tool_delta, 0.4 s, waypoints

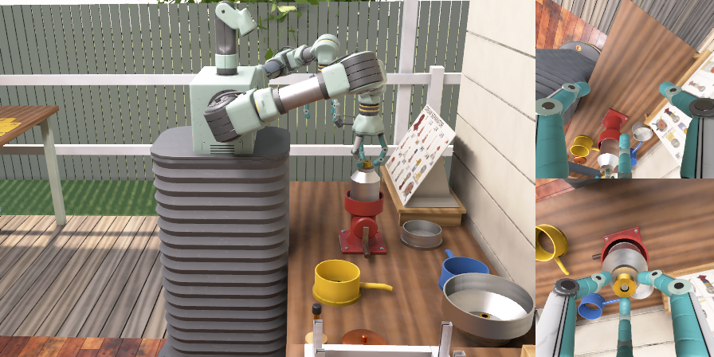R 298 572 1616, 0 100 0, 73 0 68, 43, tips 0 -29 146, 25 15 146, -25 15 146. L 203 513 1950, 0 100 0, 54 0 84, 108, tips 0 62 147, 54 -31 147, -54 -31 147. Base. Camera 861, 0 36 93, 100 1 0

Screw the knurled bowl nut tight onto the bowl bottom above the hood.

R500501500500500500495t500505500i496498500m504497500 L500500500500500500501t500500500i500500500m500500500 B500500500
